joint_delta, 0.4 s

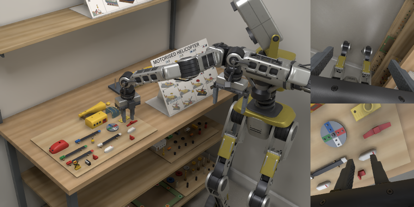R joints 102 -3 115 84 75 68 38, 432 -479 79, 0 0 -100, -92 39 0, 32. L joints 119 13 -90 85 117 -98 74, 403 2 322, 0 0 -100, 0 -100 0, 110. Torso joints 386. Base. Camera 1702 537 1200, -70 -47 -54, -57 82 2

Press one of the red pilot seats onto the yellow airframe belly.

R477447523443502495501500 B500500500
